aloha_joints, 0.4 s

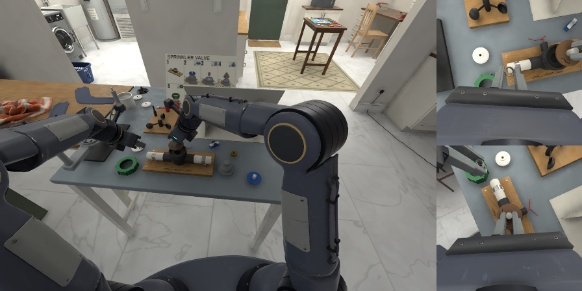R joints -40 41 -12 79 8 44 145, 540 108 138, 27 44 -85, 85 -52 0, 13. L joints -14 19 -26 95 13 40 131, 555 255 124, 46 -24 -85, -46 -89 0, 21. Torso joints 390. Base. Head -6 46. Camera 53 -7 605, 69 -7 -72, -10 -100 0
[-0.247, 0.338, -0.448, 1.657, 0.231, 0.695, 2.290, 0.19, -0.690, 0.716, -0.210, 1.371, 0.144, 0.765, 2.530, 0.12, 0.390, 0.000, 0.000, 0.000, -0.099, 0.799]

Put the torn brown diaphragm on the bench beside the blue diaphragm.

[-0.247, 0.337, -0.448, 1.657, 0.231, 0.695, 2.290, 0.09, -0.696, 0.599, -0.250, 1.374, 0.126, 0.871, 2.553, 0.00, 0.390, 0.000, 0.000, 0.000, -0.098, 0.799]
